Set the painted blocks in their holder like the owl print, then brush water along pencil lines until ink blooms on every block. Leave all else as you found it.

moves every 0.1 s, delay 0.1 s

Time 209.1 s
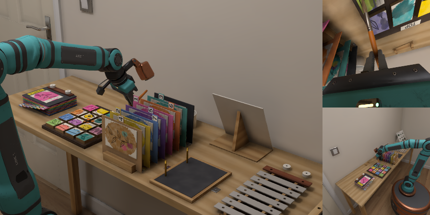C524 R473687672536589529437500578012

R512498507
R511497511
R511498513
R510499514
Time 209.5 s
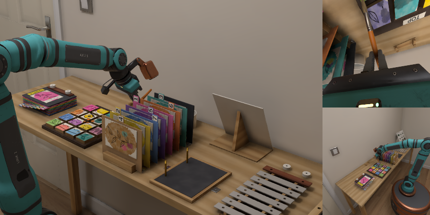C524 R477687674537588530437500578012

R509501514
R507500514
R506499514
R505499514501500499500
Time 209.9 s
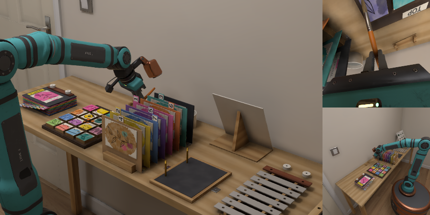C524 R480687679537588530437500578012

R505500514
R505500515
R505499515
R504498514
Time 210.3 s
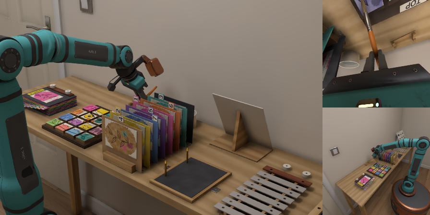C524 R482687684537588530437500578012

R503495509
R501493504
R500492501
hold
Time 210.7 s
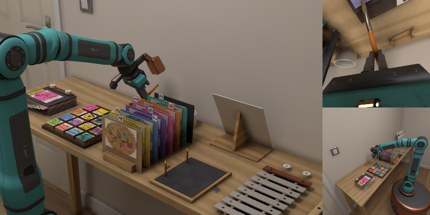C524 R484686688537588530437500578012

hold
hold
hold
R506488497501502498500
R514478494502505497500
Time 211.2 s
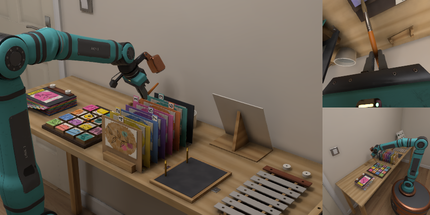C524 R484685688537588530437500578012

R530468489504511494500
R544465484506516491500
R556465480507521488500
R561468477507524485500
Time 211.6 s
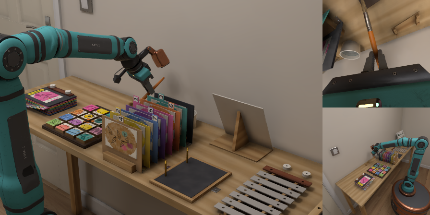C524 R491677685544585530445500584012

R564472475507527483500
R564475474506528482500
R565479474504528482500
R564483474503526482500
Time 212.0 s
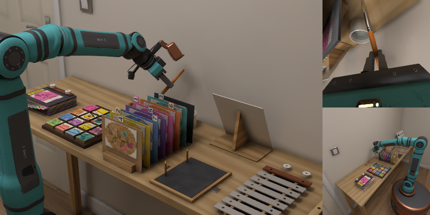C524 R511668678565574520470500596012

R558491477502523484500
R548499480501518487500
R532514487500512491500
R518527492
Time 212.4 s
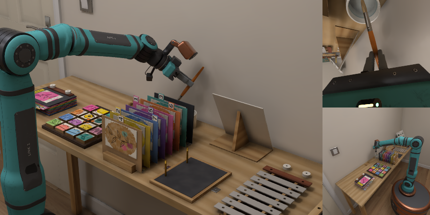C524 R531665670579561503496500600012

R507537496
R502538498
R500528499
hold
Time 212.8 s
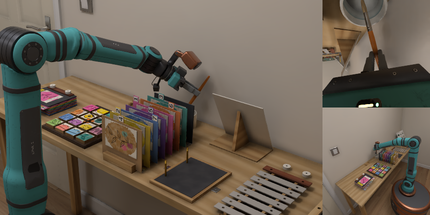C524 R535675668582557499502500600012

hold
hold
hold
R499485499
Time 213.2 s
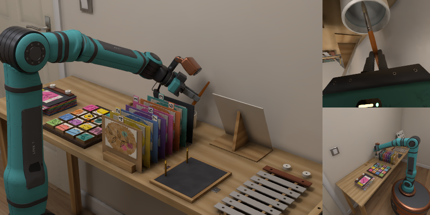C524 R535679668582557499502500600012

R499471500
R497461500
R492461501500499501500
R479470503500497502500
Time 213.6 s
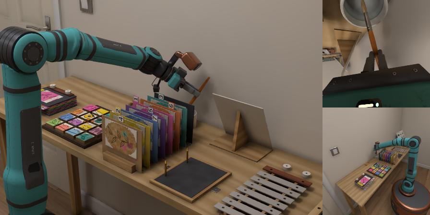C524 R535672669582557499502500600012

R463479506500494504500
R444489509500491506500
R430496511500488508500
R422501513499486509500
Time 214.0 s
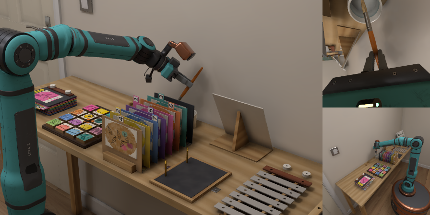C524 R526665670580560503496500600012

R419506513499484510500
R418509513498483511500
R418511513498483511500
R418511513498482511500
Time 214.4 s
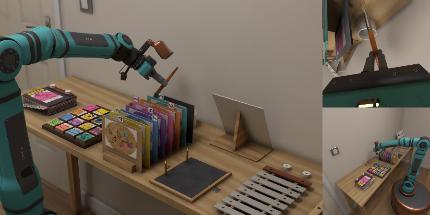C524 R501666675572568514480501598012

R418513513497482511500
R418514512496482511500
R418515512496483511500
R419517512496484511500
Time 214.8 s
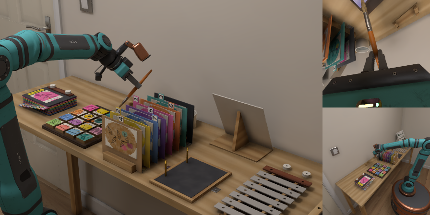C524 R474670679560576524462501592012

R419519512495484510500
R420522511495485509500
R424524510495486508500
R438526507496489507500
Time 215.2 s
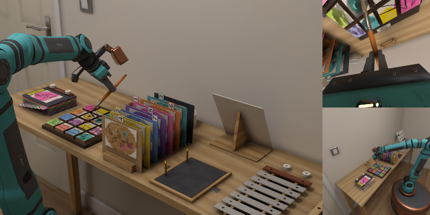C524 R448676683548583530446501584012

R456524505497492505500
R474518503
hold
hold
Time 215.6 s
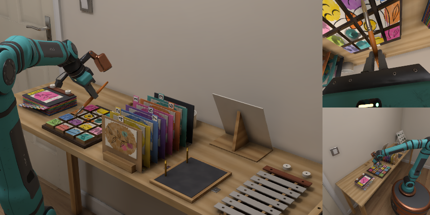C524 R432684685540586531438501578012

hold
hold
R500502499
R500504499
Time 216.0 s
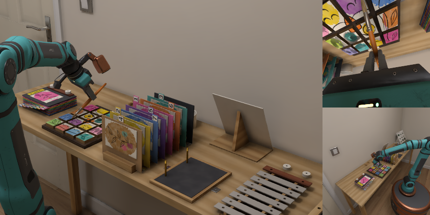C524 R431685686539587531437500578012

R500505499
R501504499
R504502496501500500500
R508501493
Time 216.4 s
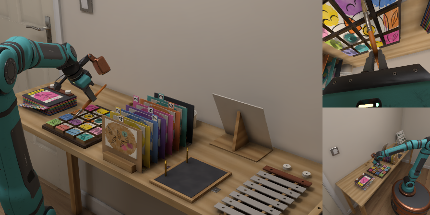C524 R431686686539587531437500578012

R511500491
R512500490
R512499489
R513499489500500499500
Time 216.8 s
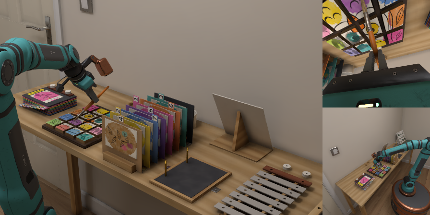C524 R434687683539587532437499578012

R512499489
R510499490501500499500
R501498495
R489497500
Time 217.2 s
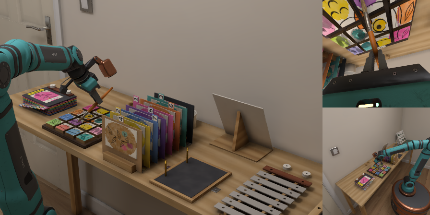C524 R438687680539586532437500578012

R480498505
R477500505
R485501500
R496501494500500500500
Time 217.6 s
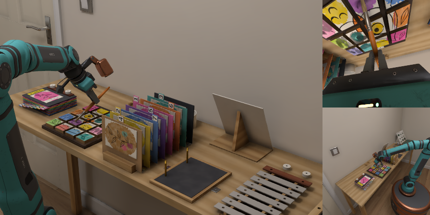C524 R433687681540586532437500578012

R506500491
R511499493
R509498504
R506497517
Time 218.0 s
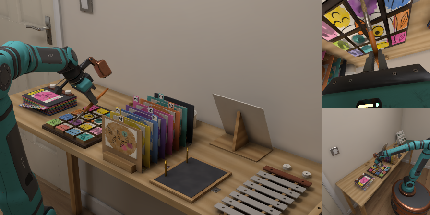C524 R434687679540586532437500578012

R502498528500500499500
R501500530
R503501519
R506500504501500500500
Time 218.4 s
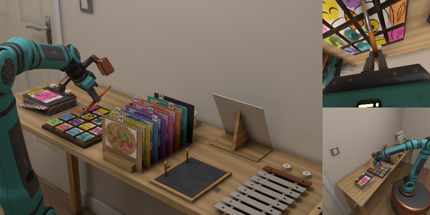C524 R435687686540586532437500578012

R508499493
R509498489
R510499489
R511500490500500499500
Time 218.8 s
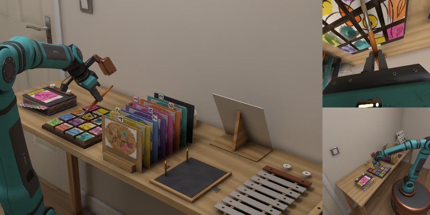C524 R437687687540586533437500578012

R512500491
R512499492
R512499493
R512499493
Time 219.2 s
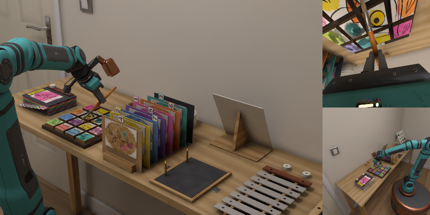C524 R441687684541585533437500578012

R511499492
R511499491501500499500
R510499489
R510499489
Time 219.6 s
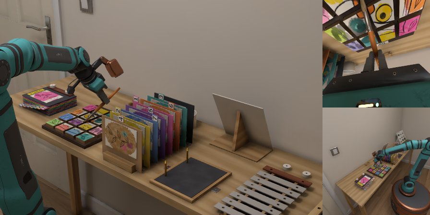C524 R445687682541585533437500578012

R508499489
R508499489
R508499488
R508499488
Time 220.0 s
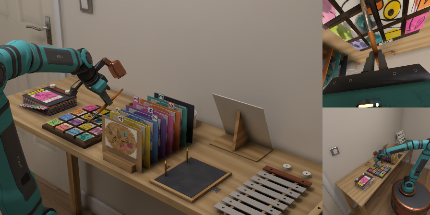C524 R448687678541585533437500578012

R509499489
R510499490
R511499490
R512499491
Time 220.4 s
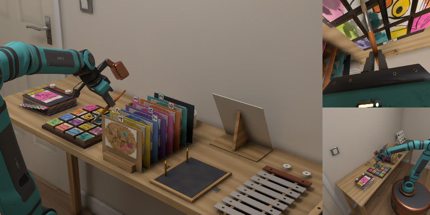C524 R451688675541585534437500578012

R513499492
R510499493
R497498498501500499500
R482497503
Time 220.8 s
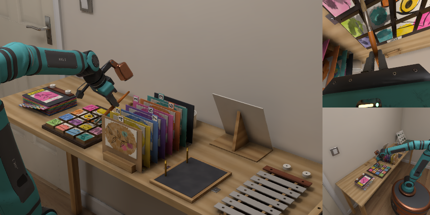C524 R455688672541585533437500578012

R470498508
R467500509
R478501503500500500500
R493501496
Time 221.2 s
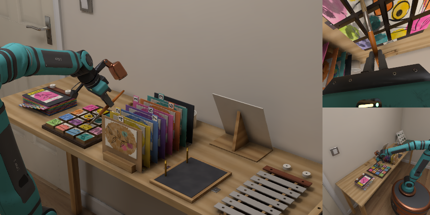C524 R448687674542584534437500578012

R505500490
R510499488
R511499487
R511499488500500499500
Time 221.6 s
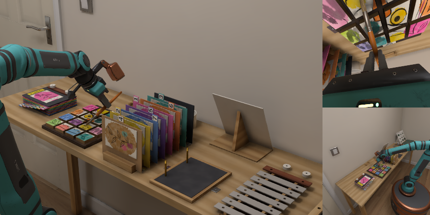C524 R447688673542584534437500578012

R512499488
R510499489
R501498494
R489497500501500499500
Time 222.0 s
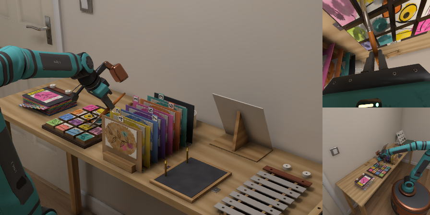C524 R451688669542584534437500578012

R480498505
R478500506
R486501501
R496501495
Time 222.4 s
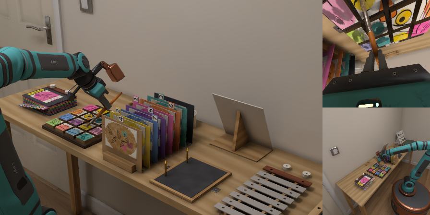C524 R446687670543583535437500578012

R505500491
R510499490
R509498486
R506497483
